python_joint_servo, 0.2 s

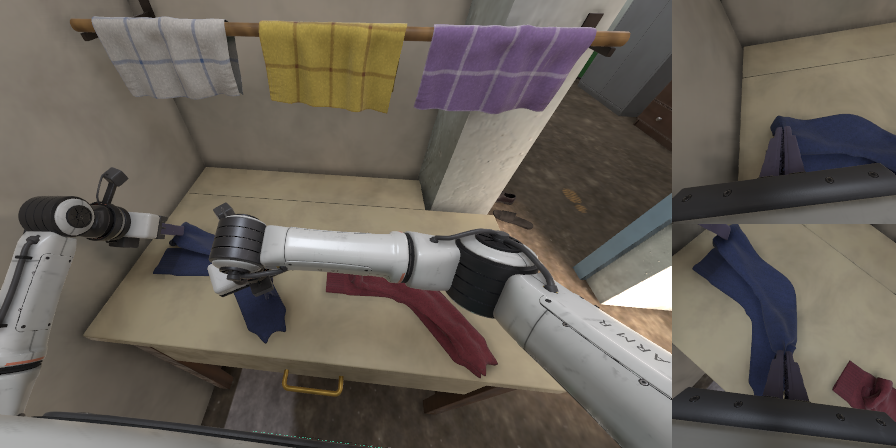R joints 65 -12 -87 83 -133 85 62, 399 188 844, 30 18 -94, 53 -85 1, 4. L joints 4 35 15 105 38 -80 -4, 515 452 846, 58 0 -82, 0 -100 0, 3. Torso joints 371. Base. Head 6 49. Camera 148 8 1338, 66 7 -75, 10 -100 0
right.servo_j([1.139, -0.209, -1.524, 1.452, -2.323, 1.489, 1.076])
right.gripper.move(0.004)
left.servo_j([0.078, 0.606, 0.259, 1.825, 0.664, -1.391, -0.064])
left.gripper.move(0.003)
torso.move(0.371)
base.move(0.000, 0.000, 0.000)
head.move(0.099, 0.850)

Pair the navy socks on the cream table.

right.servo_j([1.106, -0.224, -1.561, 1.454, -2.355, 1.475, 1.111])
right.gripper.move(0.000)
left.servo_j([0.006, 0.596, 0.294, 1.836, 0.673, -1.348, -0.089])
left.gripper.move(0.000)
